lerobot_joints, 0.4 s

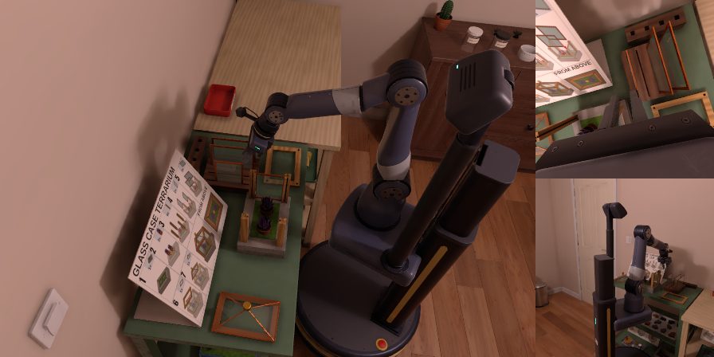R joints -23 15 93 3 48 -4, 485 189 201, 35 19 -92, 43 -90 -2, 22. Torso joints 445. Base. Camera 8 924 1143, 30 -57 -77, -85 -52 5
{"j1.pos": -23.0, "j2.pos": 15.1, "j3.pos": 93.2, "j4.pos": 2.6, "j5.pos": 48.2, "j6.pos": -3.6, "grip.pos": 20, "t1.pos": 445.4, "forward.pos": 0.0, "left.pos": 0.0, "turn_left.pos": 0.0}

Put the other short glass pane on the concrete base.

{"j1.pos": -19.7, "j2.pos": 24.5, "j3.pos": 87.7, "j4.pos": 5.2, "j5.pos": 44.0, "j6.pos": -8.5, "grip.pos": 20, "t1.pos": 445.4, "forward.pos": 0.0, "left.pos": 0.0, "turn_left.pos": 0.0}
